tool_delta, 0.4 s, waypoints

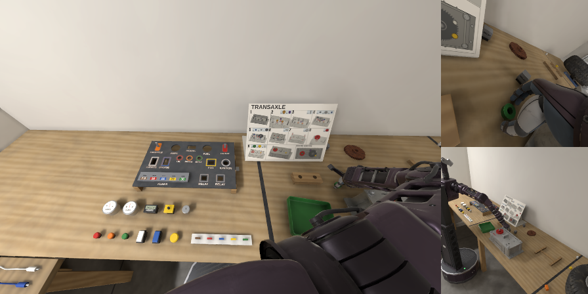R 565 652 314, -1 100 0, 88 1 48, 41, tips 13 13 104, 20 66 105, 5 66 105, -8 34 55, -18 32 50. Base. Head -20 50. Camera 668, 0 77 64, 100 0 0

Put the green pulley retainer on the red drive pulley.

R500500505499500501499t500500500i500500500r500501499l501500499 B500500500
